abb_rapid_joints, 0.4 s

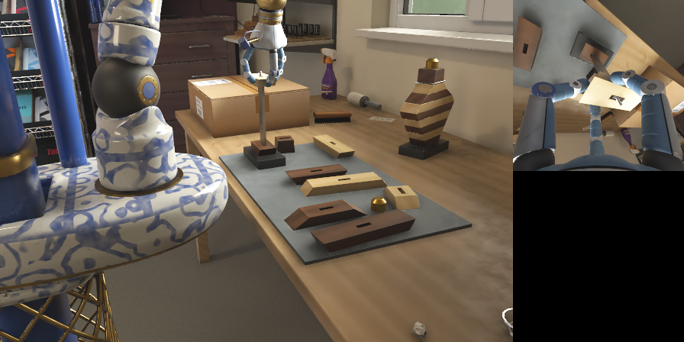R joints -39 16 -9 104 20 54 -69, 420 292 244, -1 27 -96, 1 96 27, 42, tips 0 -23 142, 30 11 145, -30 11 145. Torso joints 492. Base. Camera 28 -791 431, 29 89 -36, 94 -33 -4
MoveAbsJ [-39.2,16.3,-8.9,103.7,20.0,54.4,-69.4], vmax, fine, tool0;
g_MoveTo 42.0;
Set_thumb [0.0,-23.1,142.2];
Set_index [30.1,10.6,145.3];
Set_middle [-30.2,10.7,144.9];
Set_torso [492.4];
Set_base [0.0,0.0,0.0];

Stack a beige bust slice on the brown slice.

MoveAbsJ [-37.9,19.9,-7.4,107.8,22.3,47.1,-72.9], vmax, fine, tool0;
g_MoveTo 27.1;
Set_thumb [0.0,-21.1,141.4];
Set_index [10.2,7.2,139.2];
Set_middle [-11.0,6.9,138.1];
Set_base [0.0,-0.1,0.0];
